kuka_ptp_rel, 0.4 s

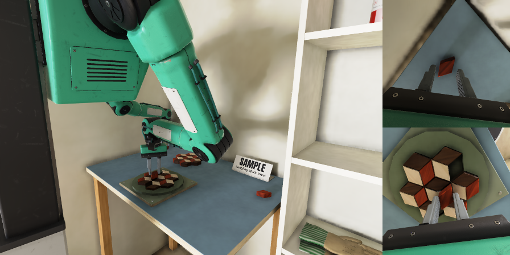R joints 36 -6 -90 85 -144 90 23, 316 182 65, 0 0 -100, -93 38 0, 28. L joints 36 34 -13 41 36 -78 20, 622 593 42, 0 0 -100, 62 -78 0, 42. Torso joints 898. Camera -94 -607 452, 60 77 -21, 79 -62 0

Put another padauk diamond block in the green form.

R: PTP_REL {A1 0.04, A2 0.05, A3 0.03, A4 -0.03, A5 0.04, A6 -0.04, A7 -0.07}
R: GRIP(0.0)
L: PTP_REL {A1 -0.23, A2 0.02, A3 0.04, A4 0.43, A5 0.01, A6 -0.16, A7 0.20}
